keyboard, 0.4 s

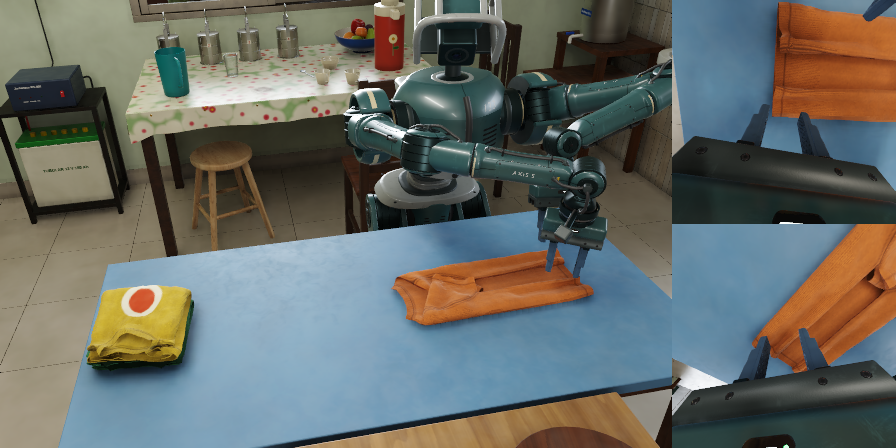R 430 698 957, -2 100 6, -92 -5 38, 41. L 459 715 1102, -1 97 -24, -100 -2 -5, 41. Base. Camera 1578, -2 52 86, 100 4 0

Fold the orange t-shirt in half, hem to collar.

R> d27 f11 w4 i1 q14 l1 L> f6 s1 k1 q7 j1 z3
